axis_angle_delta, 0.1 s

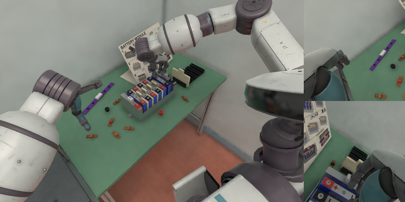R 784 -88 187, 0 -1 -100, 25 -97 1, 21, tips 21 37 153, 34 79 155, 9 79 155. L 599 382 329, 1 0 -100, -99 -15 -1, 119, tips 21 36 139, 30 -151 139, 6 -151 140. Base. Camera 101 331 850, 58 -32 -75, -50 -87 -2

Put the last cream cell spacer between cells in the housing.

right position: 0.8 -5.8 -0.1; rotation: -0.02 0.93 -0.37 0.2; thumb: 0.0 0.0 0.0; index: 0.0 0.1 0.0; middle: 0.0 0.0 0.0
left position: 0.0 -0.1 0.0; rotation: 0.94 0.34 0.02 0.1; middle: 0.0 0.0 -0.1
base: 0.0 0.0 0.0
